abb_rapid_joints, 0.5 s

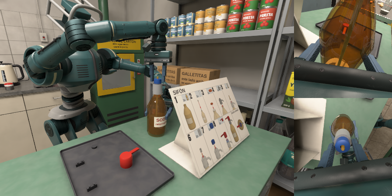R joints 112 4 -98 58 -68 96 -40, 531 -6 268, 0 0 -100, -100 -5 0, 43. L joints 77 32 -101 76 -6 40 -104, 532 -12 98, 4 -97 -25, -100 -4 -1, 92. Torso joints 394. Base. Camera 783 -618 382, -43 86 -29, 89 45 1
T_ROB_R: MoveAbsJ [112.5,4.4,-98.3,57.9,-67.5,96.3,-40.0], vmax, fine, tool0;
T_ROB_R: g_MoveTo 42.8;
T_ROB_L: MoveAbsJ [77.0,32.4,-100.8,76.3,-6.3,39.9,-103.8], vmax, fine, tool0;
T_ROB_L: g_MoveTo 92.2;
Set_torso [393.5];
Set_base [0.0,0.0,0.0];

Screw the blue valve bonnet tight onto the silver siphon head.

T_ROB_R: MoveAbsJ [110.2,4.7,-93.9,57.8,-71.5,98.6,-85.1], vmax, fine, tool0;
T_ROB_R: g_MoveTo 3.5;
T_ROB_L: MoveAbsJ [76.9,32.5,-100.6,76.3,-6.3,39.9,-104.0], vmax, fine, tool0;
T_ROB_L: g_MoveTo 82.3;
Set_base [-0.3,-0.1,0.0];
